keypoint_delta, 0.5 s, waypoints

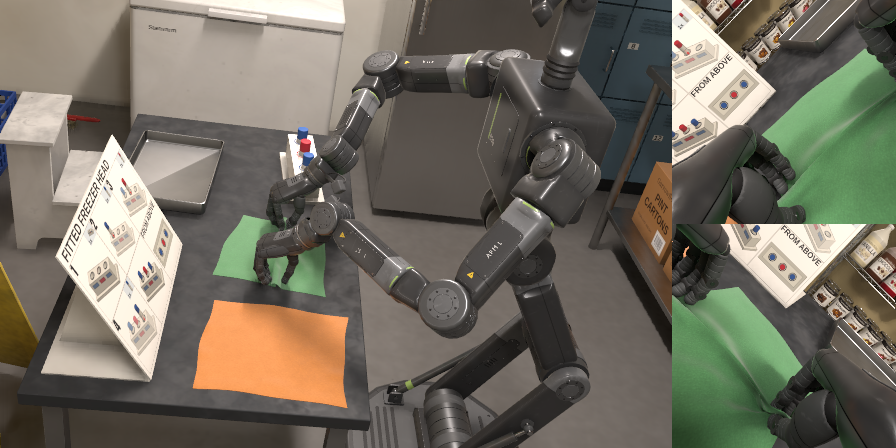R 14 1016 1502, -8 100 -2, -97 -8 -22, 2, tips 15 30 124, 20 46 124, 4 48 125, -12 47 122, -28 49 110. L 3 1017 1312, -6 100 2, 97 6 -23, 22, tips 15 -14 124, 21 -55 125, 4 -47 126, -13 -47 122, -27 -49 109. Base. Camera 1033, 8 55 83, 99 -14 0

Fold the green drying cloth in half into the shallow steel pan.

R500502501495500499504501501t500508498i500498499m501497499r500500500l500500500 L501503499493500502505500500t501498500i500508499m500500500r500500500l500500500 B500500500
